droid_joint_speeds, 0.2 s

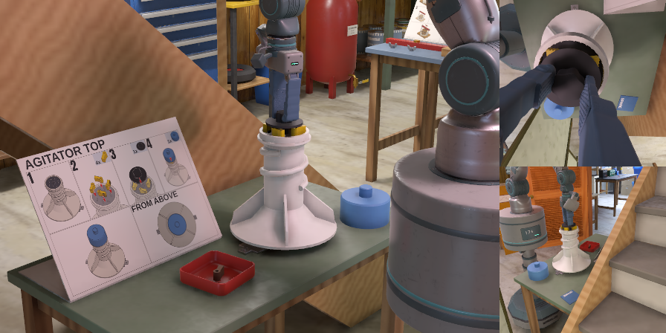R joints -13 28 112 0 40 106, 521 112 292, 0 1 -100, 100 -7 0, 36. Torso joints 255. Base. Camera -925 1053 778, 81 -48 -34, -51 -86 0

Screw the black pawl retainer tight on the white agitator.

[0.08, -0.03, 0.06, 0.04, -0.02, 2.08, 1.00, 0.000, 0.000, 0.000, 0.00]
